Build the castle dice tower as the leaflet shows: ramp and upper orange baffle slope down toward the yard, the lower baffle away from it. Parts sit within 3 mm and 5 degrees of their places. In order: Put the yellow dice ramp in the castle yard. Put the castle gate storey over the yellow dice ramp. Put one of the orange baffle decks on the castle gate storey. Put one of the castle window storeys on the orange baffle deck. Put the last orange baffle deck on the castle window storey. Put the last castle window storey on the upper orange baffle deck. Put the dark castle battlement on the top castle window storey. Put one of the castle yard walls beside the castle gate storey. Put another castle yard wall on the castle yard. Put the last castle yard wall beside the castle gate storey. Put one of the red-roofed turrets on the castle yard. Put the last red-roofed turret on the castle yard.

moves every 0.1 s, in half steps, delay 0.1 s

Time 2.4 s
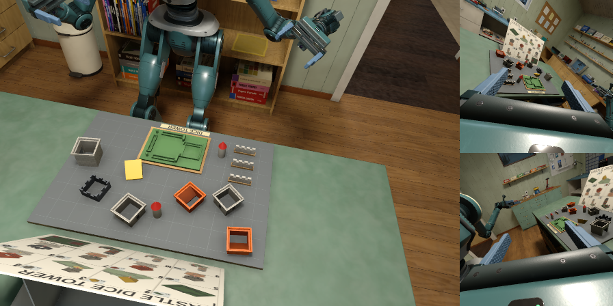C551 R400615466591507460459512409110e366659543 L558616444436507424427464558110e565652544

hold
B501501500
B504505501
B507510502
B511515502
B515520503
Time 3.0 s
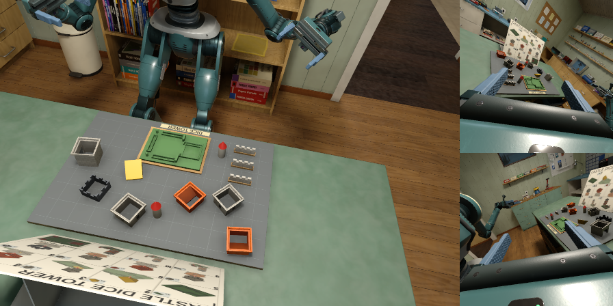C551 R401615464591507460459512409110e367659541 L559616443436507423427464558110e566652542

B518525503
B520528504
B523532505
B525534505
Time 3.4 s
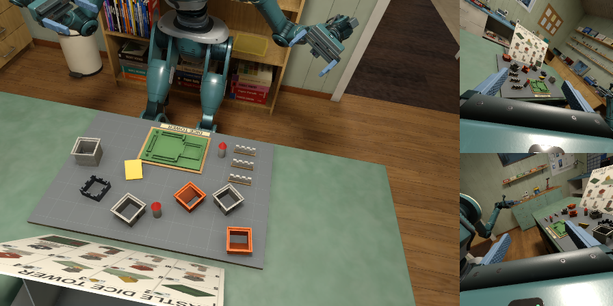C551 R410615455592507461460512409110e375659531 L568616434437507423426464557110e574652534

B527536505
B527537505
B528539506
B528539506
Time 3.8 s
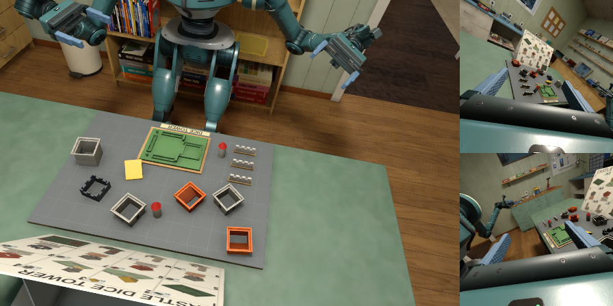C551 R424615440592507462462512408110e388659516 L582616422438507422425464556110e587652521

B527538506
B526536505
B525534505
B523531505
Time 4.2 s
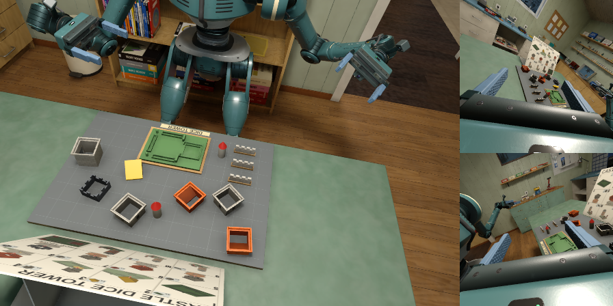C551 R439615424593507464463512408110e402659500 L598616409439507421424464555110e600652509

B521528504
B518524503
B515521503
B511516503
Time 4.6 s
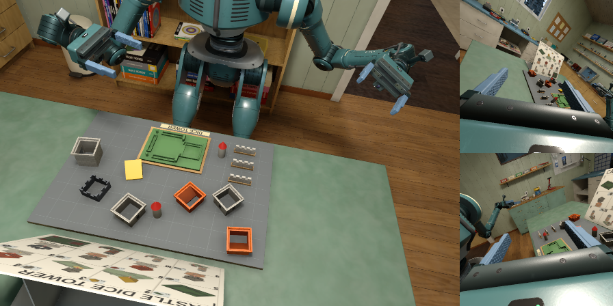C551 R450615412593507465464512407110e412659488 L609616399440507420424464554110e611652499

B507511502
B504505501
hold
hold
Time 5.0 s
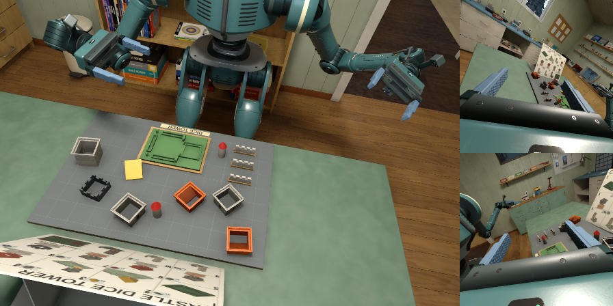C551 R455615408594507466465512407110e417659483 L614616396441507420423464553110e615652495

hold
hold
hold
E490504
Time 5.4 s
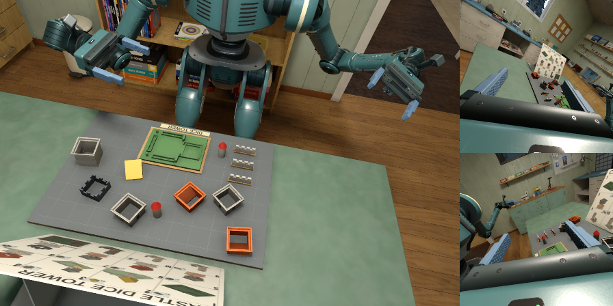C551 R455615408594507466465512407110e416659483 L614616396441507420423464553110e615652495

E465514
E436525
E418533
E423531
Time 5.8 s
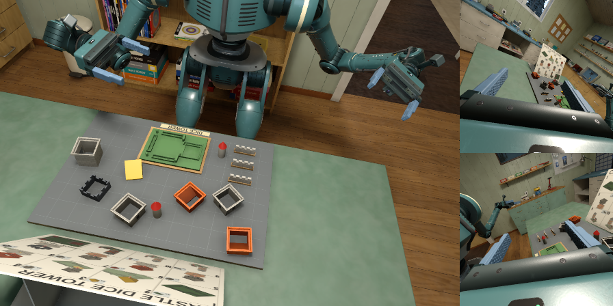C551 R455615408594507466465512407110e416659483 L614616396441507420423464553110e615652495

E448521
hold
hold
hold
